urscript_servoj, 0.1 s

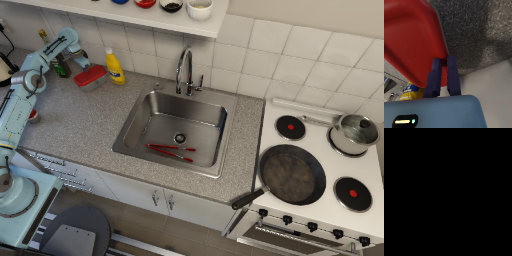R joints -9 72 -20 28 -20 104 0, 767 37 990, -7 -10 -99, 53 84 -13, 11. Torso joints 589. Base. Camera -79 -762 1918, 54 12 -83, 23 -97 1
servoj([-0.1506, 1.2595, -0.3414, 0.4801, -0.3441, 1.8119, -0.0001])
rq_move(217)
set_torso([0.589])
set_base([0.000, 0.000, 0.0000])

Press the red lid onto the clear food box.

servoj([-0.1533, 1.2350, -0.3311, 0.5351, -0.3217, 1.7593, 0.0172])
rq_move(255)
